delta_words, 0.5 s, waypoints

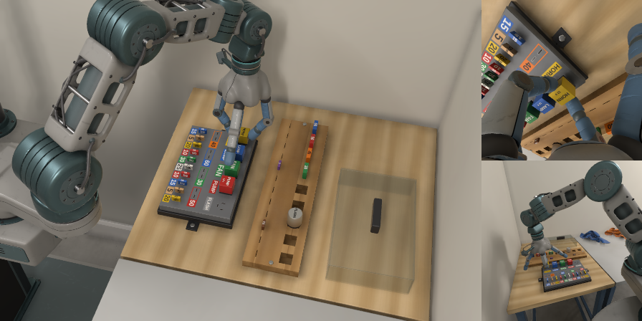R 10 966 935, -3 99 -15, 97 0 -24, 23, tips 0 -20 158, 111 0 147, 0 21 158, -117 0 145. Base. Camera 1833, 1 75 66, 100 -1 0

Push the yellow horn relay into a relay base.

R left 1 down 11 tipaway 0 close 17t500535474i491500506m500450456r509500506 B501500500
